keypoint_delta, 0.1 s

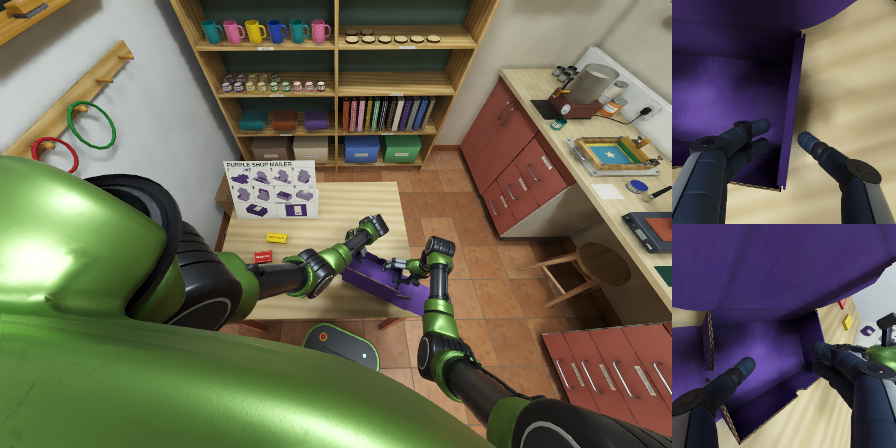R 221 890 280, -75 66 2, -58 -68 45, 61, tips 0 -40 145, 12 38 147, -12 38 147. L 77 949 380, -4 96 -27, -91 8 41, 30, tips 0 24 145, 12 -23 147, -12 -23 147. Base. Camera 1812, 0 87 50, 100 0 0

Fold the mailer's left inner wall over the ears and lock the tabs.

R558505475517507492516527498t500501500i500499499m500500500 L519463494500498490506492482t500500500i500500500m500499500 B500500500
